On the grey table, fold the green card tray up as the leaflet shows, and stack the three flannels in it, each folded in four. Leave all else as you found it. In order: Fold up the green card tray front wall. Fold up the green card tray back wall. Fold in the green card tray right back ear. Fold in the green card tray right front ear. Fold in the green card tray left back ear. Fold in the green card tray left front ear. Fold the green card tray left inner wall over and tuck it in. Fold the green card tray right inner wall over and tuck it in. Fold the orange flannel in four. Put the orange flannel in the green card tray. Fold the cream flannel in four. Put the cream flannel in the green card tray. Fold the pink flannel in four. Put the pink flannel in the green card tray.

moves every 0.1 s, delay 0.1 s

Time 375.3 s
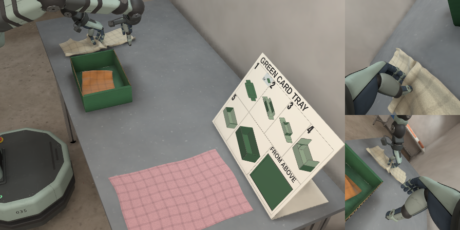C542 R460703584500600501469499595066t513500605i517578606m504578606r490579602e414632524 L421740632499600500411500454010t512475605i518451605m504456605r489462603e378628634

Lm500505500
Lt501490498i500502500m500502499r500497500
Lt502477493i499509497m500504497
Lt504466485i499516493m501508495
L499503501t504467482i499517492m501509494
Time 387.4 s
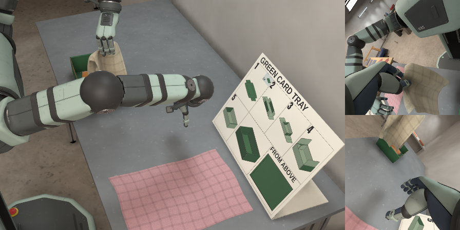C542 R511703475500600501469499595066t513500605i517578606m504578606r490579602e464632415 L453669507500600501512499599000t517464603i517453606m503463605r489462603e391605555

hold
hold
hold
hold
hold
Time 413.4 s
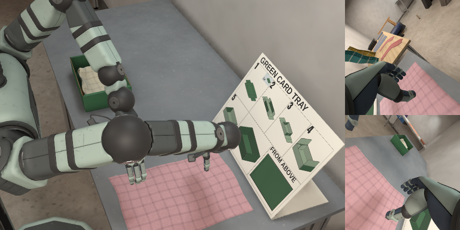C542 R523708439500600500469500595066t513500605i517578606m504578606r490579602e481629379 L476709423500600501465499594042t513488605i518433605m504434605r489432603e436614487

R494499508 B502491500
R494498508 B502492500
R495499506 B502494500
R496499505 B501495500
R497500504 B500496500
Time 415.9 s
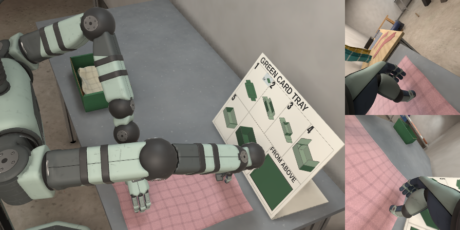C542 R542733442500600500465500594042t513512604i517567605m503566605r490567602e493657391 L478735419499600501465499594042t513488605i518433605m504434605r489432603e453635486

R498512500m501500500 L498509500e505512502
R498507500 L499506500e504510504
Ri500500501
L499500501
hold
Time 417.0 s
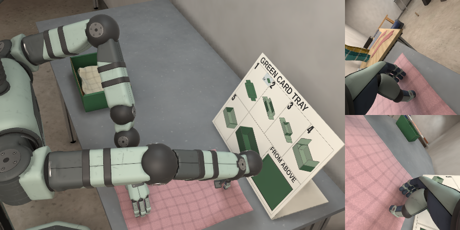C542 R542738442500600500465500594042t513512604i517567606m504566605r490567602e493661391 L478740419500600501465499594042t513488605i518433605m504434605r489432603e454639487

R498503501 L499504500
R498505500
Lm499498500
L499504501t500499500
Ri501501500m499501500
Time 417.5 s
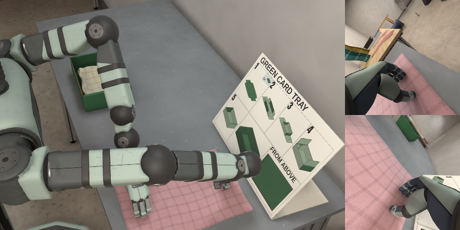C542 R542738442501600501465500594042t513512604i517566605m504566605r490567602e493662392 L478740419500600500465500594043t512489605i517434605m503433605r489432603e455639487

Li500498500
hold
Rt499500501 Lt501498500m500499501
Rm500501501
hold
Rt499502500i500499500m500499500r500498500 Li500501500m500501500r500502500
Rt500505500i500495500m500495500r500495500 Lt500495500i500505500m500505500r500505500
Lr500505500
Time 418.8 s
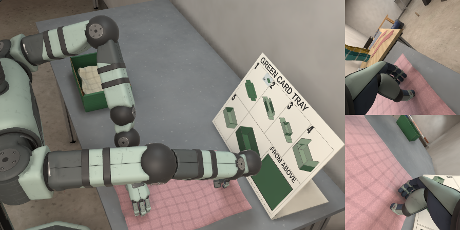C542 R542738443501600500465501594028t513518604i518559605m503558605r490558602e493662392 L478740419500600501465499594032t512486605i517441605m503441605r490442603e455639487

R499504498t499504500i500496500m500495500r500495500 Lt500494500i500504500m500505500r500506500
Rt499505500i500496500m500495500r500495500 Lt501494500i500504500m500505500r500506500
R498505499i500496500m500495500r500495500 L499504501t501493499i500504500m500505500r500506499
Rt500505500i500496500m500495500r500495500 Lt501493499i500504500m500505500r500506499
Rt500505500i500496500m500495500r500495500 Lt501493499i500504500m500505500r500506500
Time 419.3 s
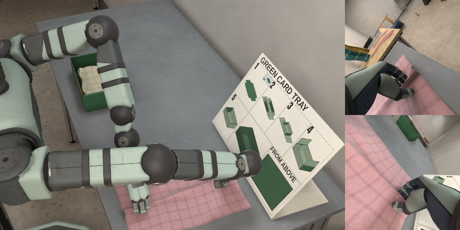C542 R542738442501600499465501594017t513523605i518553605m503551605r490551602e493662392 L478740419500600501465499594020t512481605i517447605m503449605r489451602e455639487

Rt500506500i500496500m500495500r500495500 Li500504500m500505500r500505500
Rt500506500i500496500m500495500r500495500 Lt500495500i500503500m500505500r500505500
R498504500t500506499i500496500m500495500r500495500 Li500503500m500505500r500506500
Rt500507499i500496500m500495500r500495500 Lt500496500i501503500m500505500
Ri500496500m500495500r500495500 Lt500495500m500505500
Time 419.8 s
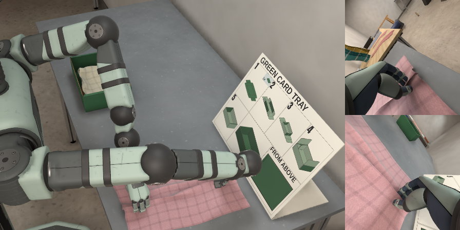C542 R542738442501600499465501594005t513528605i518547605m503544605r490543602e493662392 L478740418500600501465499594008t512475604i517453605m503456605r489460603e455639487

Rt500501500i500495500m500495500r500496500 Lt500494500i500503501m500505500
Ri500495500 Lt500494500i500503501m501500500
R499505499i500494499 Lt501498500i500505500
Rt500503499 Lt501495499i500505498m501501499
Rt501514496i499493497m501496498 L498504502t502485496i499507497m500506498
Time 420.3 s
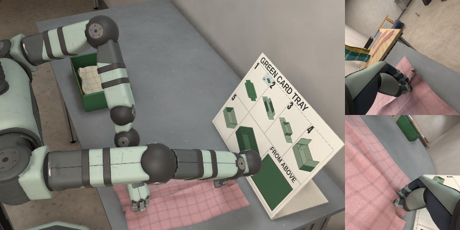C542 R542738443501600499465501594000t513528605i518543606m503539605r490539602e493662392 L478739418500600500465500594005t512474605i518457606m504457606r489462602e455639487

Rt502524491i498488495m501493497 Lt503475490i498512494m500509496
Rt504531486i498484492m501491495 Lt504468485i498517492m501511494
hold
Ri501484492 Lt507472487m503510495
hold
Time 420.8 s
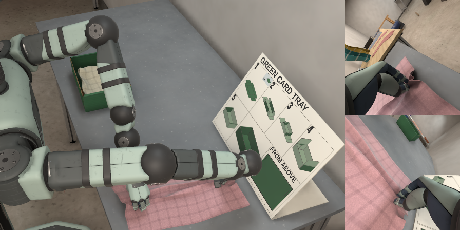C542 R542738442501600499465501594000t513531605i517542605m504538605r490539602e493662392 L478739418500600500465500594000t509470604i517459605m501458606r489462602e455639487

Rt503529486 Lt507472487
Lt507471487m503511495
hold
R497503500 L496503502i499516492
R497501500 L496501501
R498497500 L497497501t506471486
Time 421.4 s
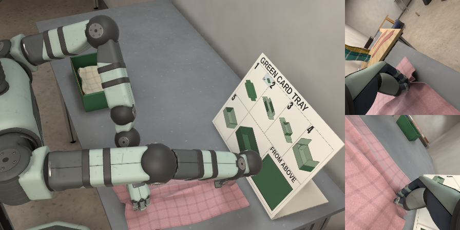C542 R542738442501600499465501594000t513531605i517542605m504538605r490539602e493662392 L478739419500600500465500594000t510469604i517459605m503458606r489462602e454639487

R498492500 L497492501
R498487500 L497488501
R498485500 L497486500
R498486500 L497486500
R499487500 L498487501
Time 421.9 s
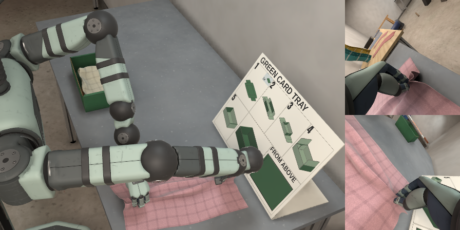C542 R541733442500600499465501594000t514532605i517542605m504538606r490539602e493657391 L478734419500600501465499594000t510469604i517459605m503457607r489462602e452634488

R499490500 L499491501
R499493500 L499494500
R499496501 L499496500
hold
R498499501
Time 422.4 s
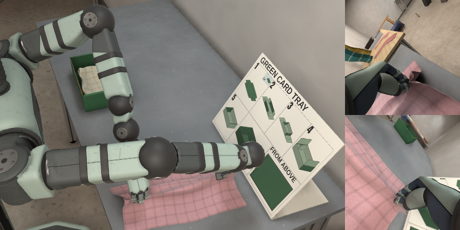C542 R542730442500600499465501594000t514532605i517542605m504538606r490539602e492655391 L478731419500600501465499594000t510469604i517459605m503457607r489462602e451632488

hold
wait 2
R498497500 L498498500
R498494500 L498495500
R498490500 L499490500
R498486500 L499486500
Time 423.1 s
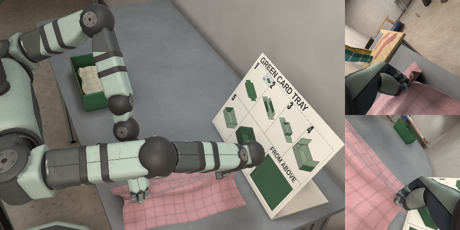C542 R542728442500600499465501594000t514532605i517542605m504538606r490539602e492653390 L478729419500600501465499594000t510469604i517459605m503457607r489462602e451631488

R498482499 L498483500
R498479499 L498480500
R498478499501500500500 L499479500
R498478499 L499479500
R498478499 L498479500499501499500
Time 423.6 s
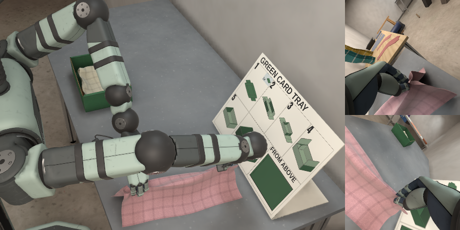C542 R541720442500600499465501594000t514532605i517542605m504538606r490539602e491648389 L478721418500600501465499594000t510469604i517459605m503457607r489462602e448625489

R498478500 L499479500
R497481500 L499481500500500500500
R498484500 L499484500
R498488500 L498489500
R498493500 L498493500
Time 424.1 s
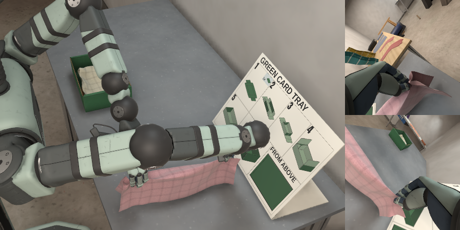C542 R541709441500600500465500594000t514532605i517542605m504538606r490539602e490642387 L478710418500600500465500594000t510469604i517459605m503457607r489462602e443619491

R498497500
hold
R498499502 L499500501
R498500503 L498501502499500500500
R497502504 L498502504
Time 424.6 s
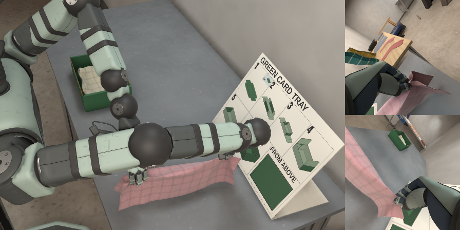C542 R541708441500600500465500594000t514532605i517542605m504538606r490539602e489641387 L478709418500600500465500594000t510469604i517459605m503457607r489462602e443619491

R497504505 L497503506
R496505507499500499500 L496505508499500499500
R495506509498500499500 L496507509
R494508511 L495509511498500499500
R494510513498500499500 L495510512
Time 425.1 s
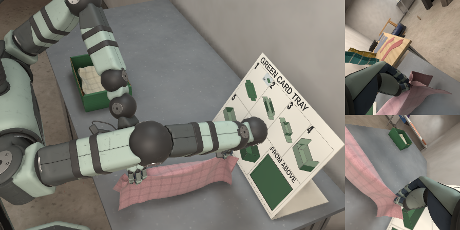C542 R540711445501600498465502594000t514532605i517542605m504538606r490539602e490642390 L477712422501600498465502594000t510469604i517459605m503457607r489462602e443620495

R494512514498500499500 L494512514498500499500
R493513514498500499500 L494513515498500499500
R493513514498500499500 L494513515497500499500e505513518
R493513514498500499500 L494514514e505513517
R493514514498500499500 L494514514498500499500m501513493
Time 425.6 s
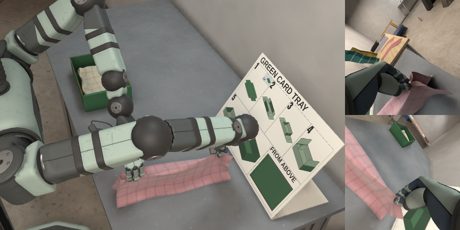C542 R537718452502600494465506594000t514532605i517542605m504538606r490539602e490645396 L474719429502600494465507594000t510469604i517459605m503457607r489462602e445625503

R493514514498500499500 L494514514498500499500
R493513514498500499500 L494514514498500499500
R493513514498500499500 L494514514498500499500
R494513514498500499500 L494514514498500499500i498517492
R494513514498500499500 L494514514498500500500
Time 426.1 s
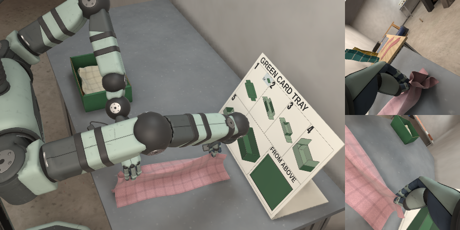C542 R534726459504599491465510593000t514532605i517542605m504538606r490539602e489649403 L471727436504599490466510593000t510468604i518458605m503457607r489462602e447631510

R493513513498500499500 L494514514498500500500
R493512513 L494513514t505472486
R494512513 L494512513499500499500
R494511512 L495511512
R495509510499500500500 L495510511i497517491
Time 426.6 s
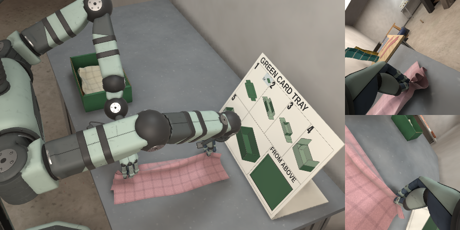C542 R532733466505599488465513593000t514532605i517542605m504538606r490539602e489654409 L469734443505599488466513593000t511467604i518459605m503458607r489462602e447637517

R495507509 L496508509
R496506507 L496506507
R496505505500500499500 L496505505
R497502503 L498503503i497518491
R498501501 L498502502499500500500
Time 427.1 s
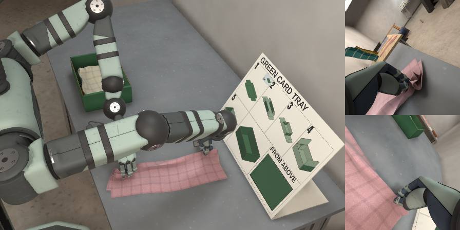C542 R530737470505599487465514593000t514532605i517542605m504538606r490539602e488656412 L467738447505599487466514593000t511467604i519458605m503458607r489462602e446640520

hold
R499500500
hold
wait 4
R499498500 L499501501501500500500t505473487
Rt501517492i499493497m500501498r499508502 L499500501t504483493i499509496m501504497r499494501
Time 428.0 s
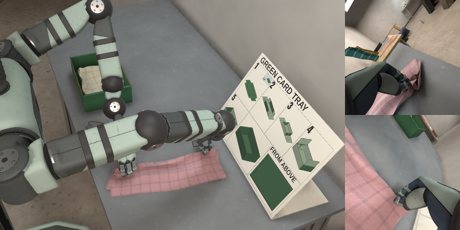C542 R530737471505599487466514593000t514532605i517542605m504538606r490539602e488657412 L467738447505599486466515593000t511467604i518458605m503458607r489462602e446640521

R498497502501500501500t499493500i500515502m499522502r498520502 L498499502502500501500t502504499i500488501m500487499r498479502
R498496503t499473501i500528501m499535501r498533501 L498498502502500501500t502522500i500476500m500476499r499474501
R498496502501500501500t499467501i501531499m500530500r500530499 L498497503502500501500t502527501i499477500m501473499r499476499
R497496503502500501500t500476500m500516498r502518498 L498496504i499481499m501483499r502487498
R496496504m500508498r502508498 L497496505502500500500t500510500i499491499r502493498
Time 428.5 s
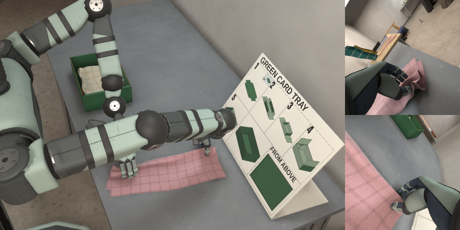C542 R530736472504599488465512593043t513512606i517566607m503568607r488569604e488657413 L467737449504599489465512593032t513482604i518438606m503437606r488437604e445638520

R496496504502500500500 L497497506502500500500t500502500i500497499
R496495505502500501500m500503500 L497497506502500501500
R497494505502500501500 L497497507502500501500r500499500
R497492504503500501500 L497494507503500501500
R497489502503500501500 L497490506504500501500
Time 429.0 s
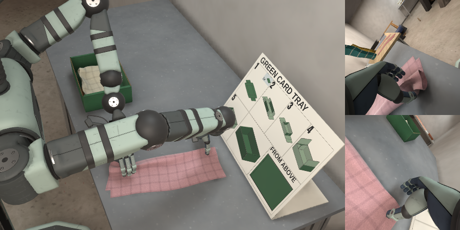C542 R529734475502600492465509593062t513502605i518576605m503577605r490577602e488657413 L465736452503600492465508593048t513491604i518431605m504430605r490430602e444635521

R496486500503501501500 L497485504504500501500
R495483500503502501500 L497482502503500501500
R495481499503502501500 L498481501503500501500
R496482499503502501500 L499481501503500501500
R496486498 L499484500
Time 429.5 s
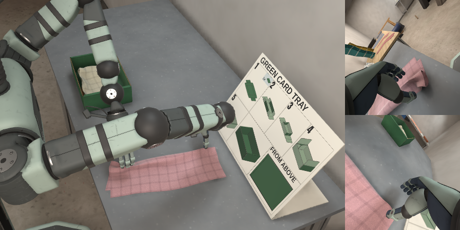C542 R527726476501600497467503594062t513502605i518576605m503577605r490577602e488651409 L464728455501600498465502594048t513491604i518431605m504430605r490430602e439626519

R497490498502500500500 L499489500501500501500
R498494499501500500500 L499494500
hold
hold
hold
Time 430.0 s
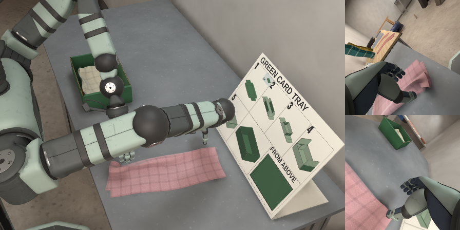C542 R526722475500600500468500595062t513502605i518576605m503577605r490577602e488648407 L464723455499600500465499594048t513491604i518431605m504430605r490430602e436621518

hold
hold
L499500498
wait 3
L499501499t500503500i500496500m500497500r500497500
L498503499t500507500i500493500m500493500r500493500
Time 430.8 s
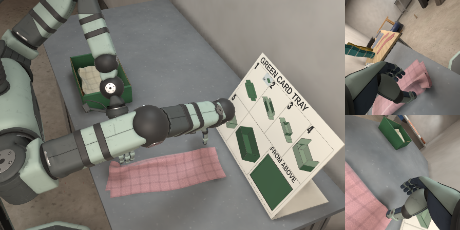C542 R526722475500600500468500595062t513502605i518576605m503577605r490577602e488648407 L464723454499600500465499594048t513491604i518431605m504430605r490430602e436621518

L497506499500502499500t500510500i500490500m500490500r500490500
L497508498500503499500t500511500i500489500m500489500r500490500
L496511498500503500500t500511499i500491500m500490500r500491500
L496513498500503500500t500507500i500494500r500494500
L497514499500503500500
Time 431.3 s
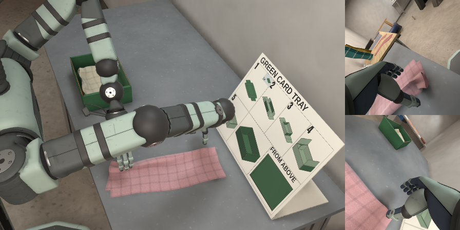C542 R526722475500600500468500595062t513502605i518576605m503577605r490577602e488648407 L463729454500600500470500595080t513507604i518415605m504415605r489415602e440625517

L497514499500502500500
L497514499
L498514499e508515503
L498513499
L498510500
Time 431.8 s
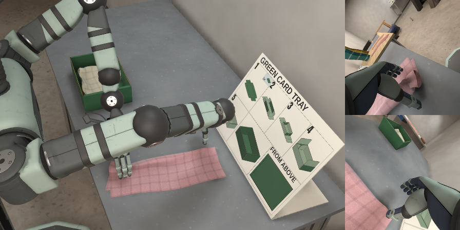C542 R526722475500600500468500595062t513502605i518576605m503577605r490577602e488648407 L462736453500600500471500596081t513507604i518414605m504414605r489414602e444632518

L499507500
L499504500
hold
L498500502
L498500504
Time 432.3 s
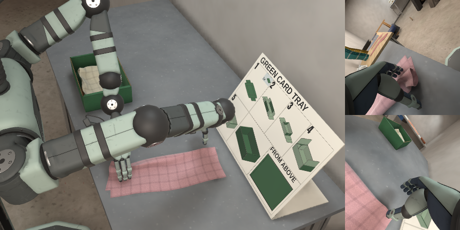C542 R526722475500600500468500595062t513502605i518576605m503577605r490577602e488648407 L462739454500600500471500596081t513507604i518414605m504414605r489414602e445634518

L497500507
L497499508
L497499508
L497499509
L496500509
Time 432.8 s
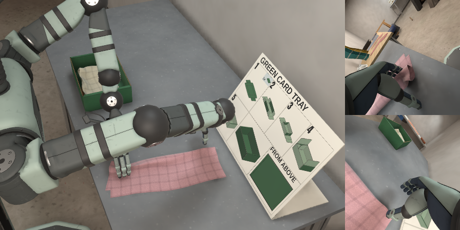C542 R526722475500600500468500595062t513502605i518576605m503577605r490577602e488648407 L461739458500600500471500596081t513507604i518414605m504414605r489414602e443633521

L496500509
L497500508
L497499508
L497499508
L498499506
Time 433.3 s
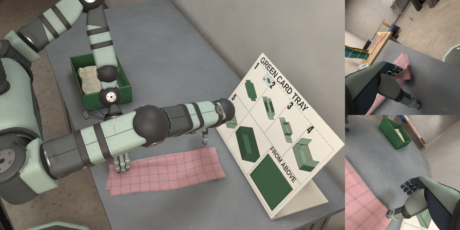C542 R526722475500600500468500595062t513502605i518576605m503577605r490577602e488648407 L460739462500600500471500596081t513507604i518414605m504414605r489414602e441633524

L498499503
L498497501
L499493501
L499486502
L497480503
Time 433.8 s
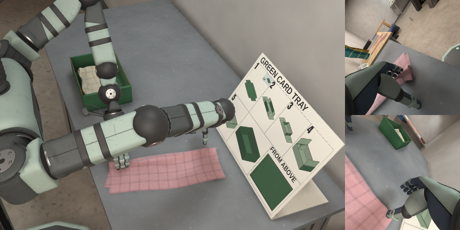C542 R526722475500600500468500595062t513502605i518576605m503577605r490577602e488648407 L459736464500600500471500596081t513507604i518414605m504414605r489414602e439632526

L497477506
L498477508
L498478509
L498481509
L498486507
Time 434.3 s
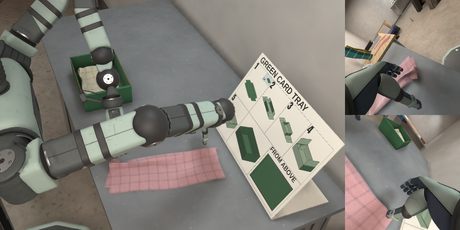C542 R526722475500600500468500595062t513502605i518576605m503577605r490577602e488648407 L458724468500600500471500596081t513507604i518414605m504414605r489414602e428621528

L499491505
L499495502
hold
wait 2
L500500498t500495500i500504500m500504500r500503500
L501501495500501499500t500494500i500506500m500505500r500505500
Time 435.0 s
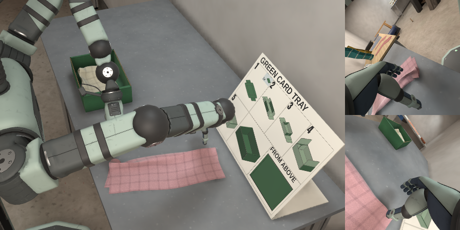C542 R526722475500600500468500595062t513502605i518576605m503577605r490577602e488648407 L458722470500600500471500596081t513507604i518414605m504414605r489414602e425619529

L503502489500502499500t500495500i500505500m500505500r500505500
L505503485500503500500i500501500m500501500r500504500
L506506481500504501500t500488501i500507501m500504500
L507509479500504500500t500498500i500501500m500501500
L506513480500505500500t500490500i500506500m500503500
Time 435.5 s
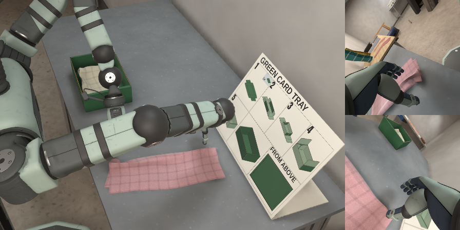C542 R526722475500600500468500595062t513502605i518576605m503577605r490577602e488648407 L461724463500600500476500597062t513496605i518423606m504420605r490420602e433622523

L506516483500505500500t500505499i500498499m500501500
L505519487i500498500
L503520490500501499500t500506500
L501519494
L501517497
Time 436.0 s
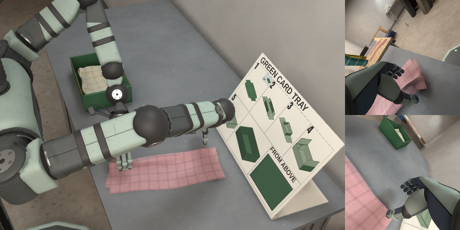C542 R526722475500600500468500595062t513502605i518576605m503577605r490577602e488648407 L464734456500600500482500598066t513500604i518421606m504421605r490420602e443630517

L500512498
L499507499
L499503500
hold
hold
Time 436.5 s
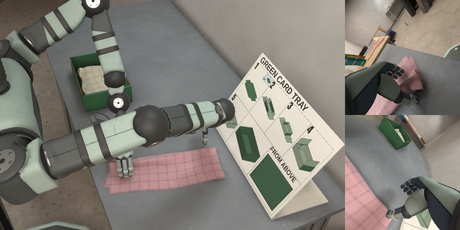C542 R526722475500600500468500595062t513502605i518576605m503577605r490577602e488648407 L464739455500600500481500598066t513500605i518421606m504421605r490420602e445633517

hold
Lt500498500i500502500m500504500r500504500
Lt500496500i500504500m500505500r500505500
Lm500505500r500505500
Lt500496500i500504500m500505500r500505500
Lt500496500i500504500m500505500r500505500
Lt500496500i500504500m500505500r500505500
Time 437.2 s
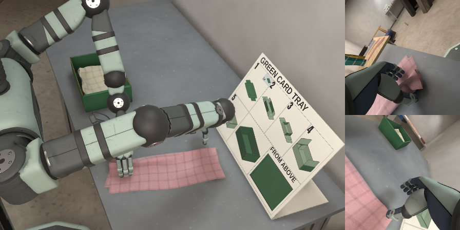C542 R526722475500600500468500595062t513502605i518576605m503577605r490577602e488648407 L464739455500600500481500598056t513496605i518426606m504428605r490427602e445633517

Lt500496500i500504500m500505500r500505500
Lt500496500i500504500m500505500r500505500
Lt500496500i500504500m500505500r500505500
Lt500496500i500504500m500505500r500505500
Lt500496500i500505500m500505500r500505500
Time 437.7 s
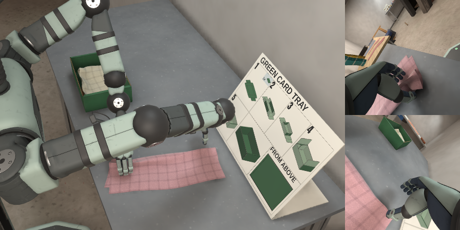C542 R526722475500600500468500595062t513502605i518576605m503577605r490577602e488648407 L464739455500600500481500598043t513490605i518432606m504436605r490435602e445633517

Lt500496500i500505500m500505500r500505500
Lt500496500i500506500m500505500r500505500
Lt500495500i500506500m500505500r500505500
Lt500495500i500506500m500505500r500505500
Lt500495500i500506500m500505500r500505500
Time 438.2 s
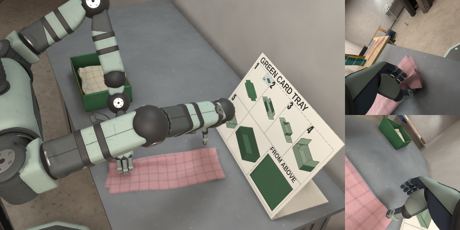C542 R526722475500600500468500595062t513502605i518576605m503577605r490577602e488648407 L464739455500600500481500598029t513484605i518441606m504443605r490443602e445633517

Lt500495500i500506500m500505500r500505500
Lt500495500i500506500m500505500r500505500
Lt500494500i500506500m500505500r500505500
Lt500494500i500507500m500505500r500505500
Lt500494500i500507500m499505500r500505500
